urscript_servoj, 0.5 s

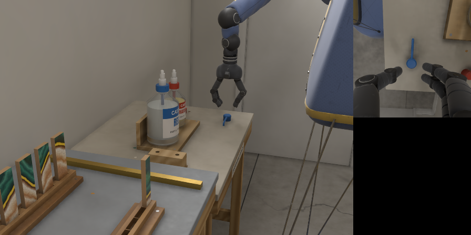R joints 103 60 -125 130 -68 -10 151, 531 -349 84, 1 0 -100, 100 9 1, 48, tips 0 -36 176, 15 34 178, -15 34 178. Torso joints 676. Base. Camera 75 1331 667, 36 -86 -36, -92 -38 0
servoj([1.7966, 1.0462, -2.1751, 2.2745, -1.1863, -0.1827, 2.6397])
rq_move(175)
set_thumb([0.000, -0.036, 0.176])
set_index([0.015, 0.034, 0.178])
set_middle([-0.015, 0.034, 0.178])
set_torso([0.676])
set_base([0.000, 0.000, 0.0000])

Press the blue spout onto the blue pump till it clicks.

servoj([1.7797, 1.0413, -2.1885, 2.2661, -1.1669, -0.2074, 2.6317])
set_index([0.015, 0.035, 0.178])
set_middle([-0.015, 0.035, 0.178])
